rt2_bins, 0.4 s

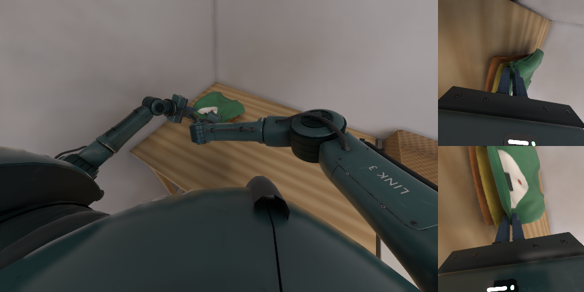R 557 146 818, 81 -2 -58, 56 -27 79, 7. L 615 282 817, 71 -35 -61, 55 -26 80, 8. Base. Head 14 53. Camera 101 18 1276, 59 15 -79, 25 -97 0

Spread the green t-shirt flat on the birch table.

0 130 127 130 127 127 127 238 132 127 131 128 128 128 240 128 128 128 128 128
